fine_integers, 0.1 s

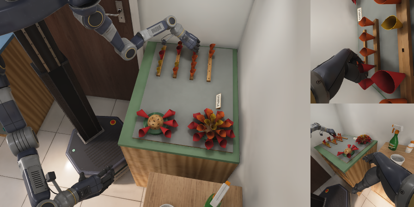R 501 -122 174, -55 42 -72, 52 85 10, 96, tips 15 -12 123, 21 106 124, 4 106 125, -13 107 122, -28 104 102. L 219 741 83, 7 61 -79, -99 14 1, 14, tips 15 -26 124, 15 -65 125, 6 -44 72, -10 -40 64, -21 -40 57. Base. Camera 899 -103 1066, -45 34 -83, 65 76 -5
50054,-12232,17405,-6080,-23266,-3739,9600,1494,-1202,12307,2111,10564,12424,395,10632,12533,-1254,10667,12163,-2815,10435,10223,21892,74078,8266,-16962,19520,5982,1362,1530,-2560,12413,1499,-6490,12502,626,-4355,7152,-996,-4012,6361,-2098,-3986,5716,0,0,0

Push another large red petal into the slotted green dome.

50048,-12256,17408,-6071,-23261,-3759,9600,1492,-1200,12307,2112,10562,12425,393,10631,12533,-1256,10666,12164,-2816,10434,10224,21994,74075,10550,-17311,19498,6129,8,1604,-3595,12189,1603,-5516,12259,626,-4355,6852,-999,-4015,6143,-2048,-4009,5599,-28,10,2
